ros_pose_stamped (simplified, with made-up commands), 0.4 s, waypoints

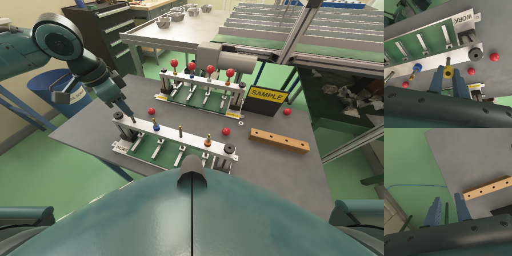R 239 -458 232, 0 0 -100, 48 87 0, 28. L 405 208 191, 13 -15 -98, 77 64 0, 19. Base. Head 0 52. Camera 105 0 476, 62 0 -78, 0 -100 0
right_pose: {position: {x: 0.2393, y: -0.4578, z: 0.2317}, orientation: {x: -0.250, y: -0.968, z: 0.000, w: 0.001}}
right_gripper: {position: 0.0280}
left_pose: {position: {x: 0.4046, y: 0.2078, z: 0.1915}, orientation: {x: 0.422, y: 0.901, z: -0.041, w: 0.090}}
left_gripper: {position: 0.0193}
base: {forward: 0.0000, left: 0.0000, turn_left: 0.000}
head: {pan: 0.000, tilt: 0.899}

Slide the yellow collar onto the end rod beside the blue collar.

right_pose: {position: {x: 0.2395, y: -0.4577, z: 0.2319}, orientation: {x: -0.251, y: -0.968, z: 0.000, w: 0.002}}
left_pose: {position: {x: 0.4046, y: 0.2083, z: 0.1820}, orientation: {x: 0.423, y: 0.902, z: -0.035, w: 0.075}}
left_gripper: {position: 0.0003}
base: {forward: 0.0001, left: 0.0002, turn_left: 0.000}
